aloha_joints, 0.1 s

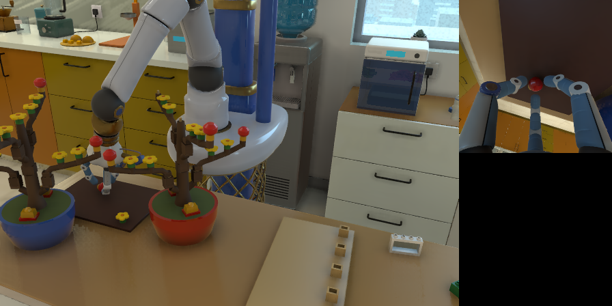R joints -19 35 -32 117 0 37 6, 428 -125 38, -14 -29 -95, 96 -27 -6, 33, tips 0 -24 147, 21 12 146, -21 12 146. Torso joints 503. Base. Camera 1198 559 585, -84 -35 -42, -39 92 1
[-0.336, 0.618, -0.566, 2.049, 0.009, 0.648, 0.103, 0.23, 0.000, -0.024, 0.147, 0.021, 0.012, 0.146, -0.021, 0.012, 0.146, 0.503, 0.000, 0.000, 0.000]

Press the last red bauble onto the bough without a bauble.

[-0.326, 0.630, -0.560, 2.054, 0.013, 0.627, 0.097, 0.23, 0.000, -0.024, 0.147, 0.021, 0.012, 0.146, -0.021, 0.012, 0.146, 0.503, 0.000, 0.000, 0.000]
